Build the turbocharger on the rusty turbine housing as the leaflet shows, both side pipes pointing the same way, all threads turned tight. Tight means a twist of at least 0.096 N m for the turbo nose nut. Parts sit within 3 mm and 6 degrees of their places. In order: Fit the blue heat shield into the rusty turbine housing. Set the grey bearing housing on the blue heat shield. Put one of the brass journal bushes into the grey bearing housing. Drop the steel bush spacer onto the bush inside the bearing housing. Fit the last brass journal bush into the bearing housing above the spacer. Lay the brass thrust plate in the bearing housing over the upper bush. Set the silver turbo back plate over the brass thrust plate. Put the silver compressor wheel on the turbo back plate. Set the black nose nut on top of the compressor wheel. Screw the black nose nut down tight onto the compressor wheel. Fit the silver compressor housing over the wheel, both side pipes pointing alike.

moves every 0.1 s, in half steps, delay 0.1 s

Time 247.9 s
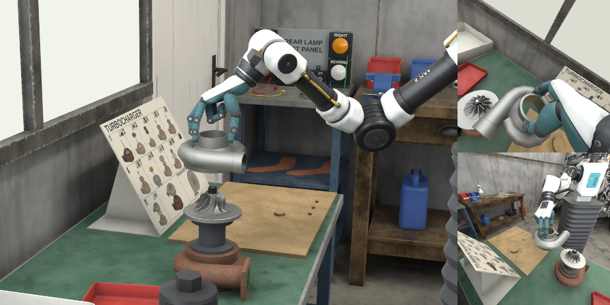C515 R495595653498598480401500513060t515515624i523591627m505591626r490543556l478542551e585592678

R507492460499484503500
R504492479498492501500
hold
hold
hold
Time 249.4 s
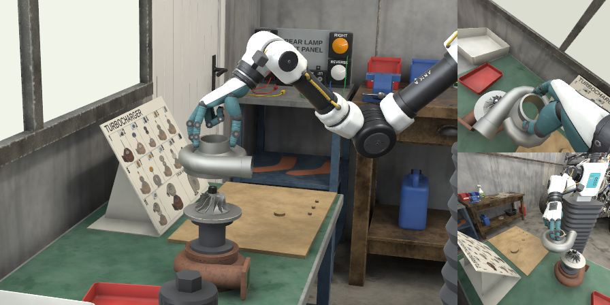C515 R496595643501598479400500498060t515515624i523591627m505591626r490543556l478542551e584593671

hold
R504492474499500503500
R504494448497500503500
R505494430
R504492429496500502500
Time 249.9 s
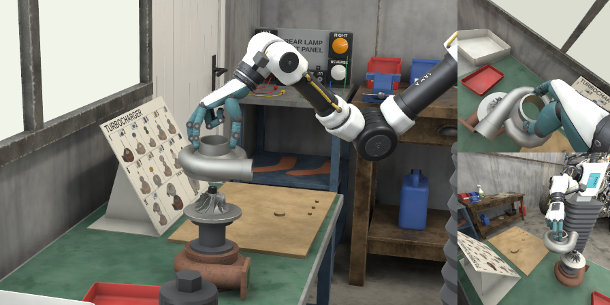C515 R496595638500598478400500498060t514515624i523590627m506591625r490543556l478542551e584595666

R502492429
R503494436497500503500
R504494448497500503500
R505494461
R504502479
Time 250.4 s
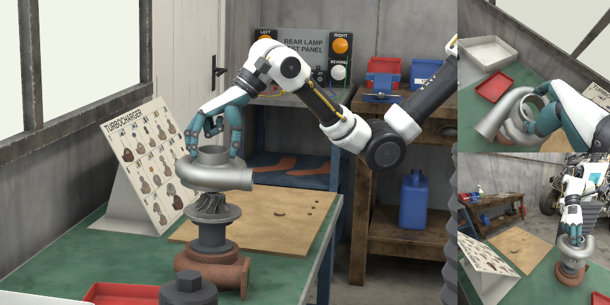C515 R496595621499597476400499498060t514515624i523590627m506591626r490543556l478542551e584596648

R503510492
R504522500
R504526500
R504532498
R504530498
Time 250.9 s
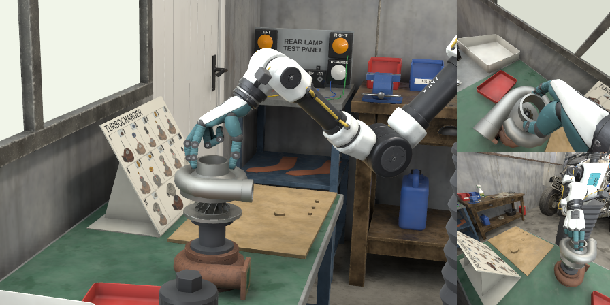C515 R496600619499597476400499498060t514515624i523590627m506591626r490543556l478542551e587598646

R504530498
R504524498
R504518498
R504512500
R504506500
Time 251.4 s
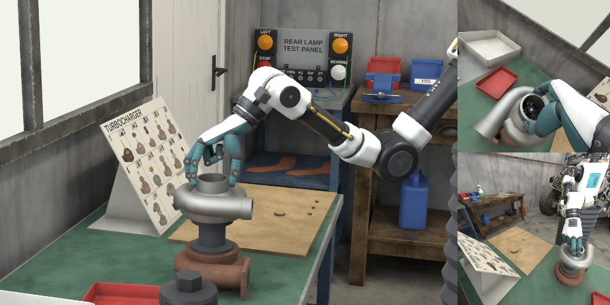C515 R496610619499597476400499498060t514515624i523590627m506591626r490543556l478542551e591601647

R502496499t504533491i498490501
hold
hold
R504498498t501517497i499495500m501487498
Rt499500500i501500500m500500501
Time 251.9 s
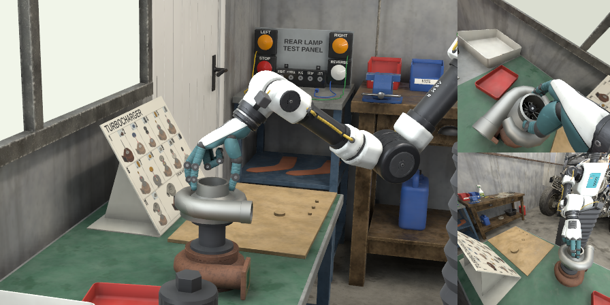C515 R496611619499597476400498498060t515515625i523590627m506591626r490543556l478542551e591602647

Rt499498500i500502500m500502500
Rt499496500i500501501m500504500
Rt500485499i500507499m500510499r500499502l500499501
Rt500477499i500512497m501515499r501496504l501497503
Rt500482500i500512497m501510500r500499505l500499504
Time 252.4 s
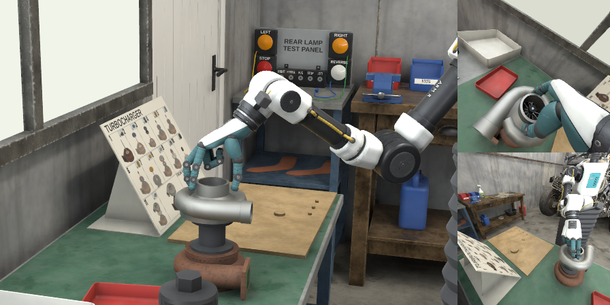C515 R496611619499597475400498499078t515505624i523596627m505599626r490543557l478541551e591602647

Rt500492500i500507498m501500500r500499503l500499503
Rm500495500r500501505l500501504
Rt500501500l501499504
Ri500498500l501499504
Ri500497501r500500502
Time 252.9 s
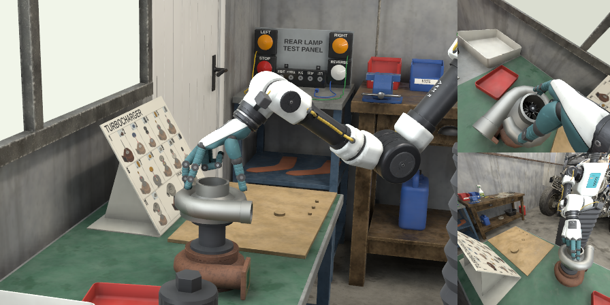C515 R497611619499597476400498498096t515492624i523604625m506601625r490541564l478539558e591602647

R502480499
R503454501r500499501
R501430508t500498500i501503499m500502500r500499501
R500418520
R497420528t500497499i500504499m500504500
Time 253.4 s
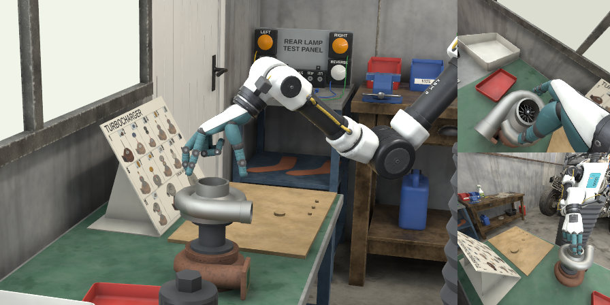C515 R496602620499597476400498498096t515491624i524601626m506602625r490540566l479539559e588600647

R497428528
R499444522t501498499i500504499m500503500
R500458515
R502472510
Rt500499500
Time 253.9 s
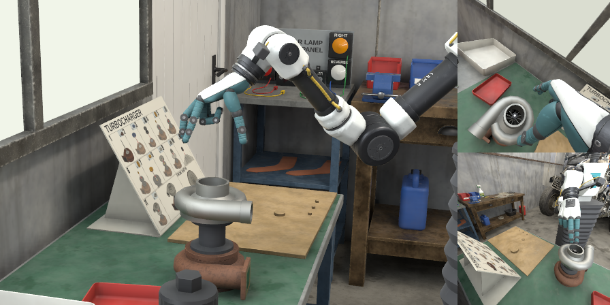C515 R495588626499597475400498499096t515488623i524605625m506606625r490540566l479539559e581593652

hold
hold
hold
hold
R502496499
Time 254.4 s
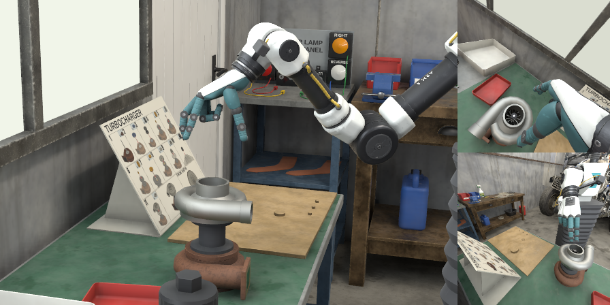C515 R495587626499597476400498498096t515487623i524604625m506606625r490540566l479539559e580592652

hold
hold
hold
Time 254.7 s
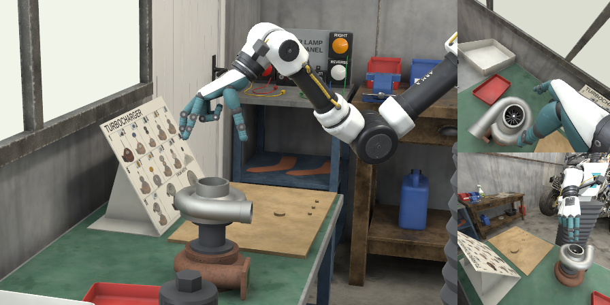C515 R495587626499597476400498498096t515487623i524604625m506606625r490540566l479539559e580592652

hold
hold
hold
hold
hold
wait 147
done
